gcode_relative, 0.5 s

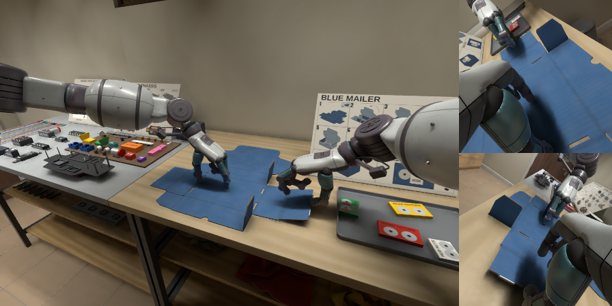R 653 -229 886, 0 20 -98, 2 98 20, 35, tips 24 19 139, 24 95 139, 8 54 93. L 663 55 872, 0 -1 -100, 1 100 -1, 55, tips 22 -6 153, 22 -109 155, 9 -54 92. Base. Camera 116 -264 1279, 82 38 -43, 40 -92 -4

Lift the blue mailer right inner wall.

T1 G91 G1 X0.1 Y15.0 Z37.2 A0.0 B0.0 C0.0 S29.4
T1 M100 (thumb) -0.1 1.2 -0.8
T2 G91 G1 X0.0 Y0.0 Z0.0 A0.0 B0.0 C0.0 S56.6
